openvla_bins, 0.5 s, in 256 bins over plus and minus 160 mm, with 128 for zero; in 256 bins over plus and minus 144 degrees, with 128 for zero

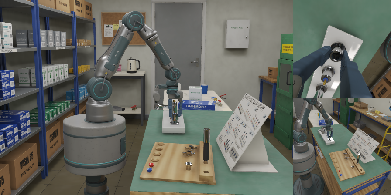R 152 106 1877, 0 99 16, -100 1 -4, 32. Base. Camera 528, 0 -98 -17

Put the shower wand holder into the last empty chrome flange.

135 126 139 128 182 138 66 128 128 128
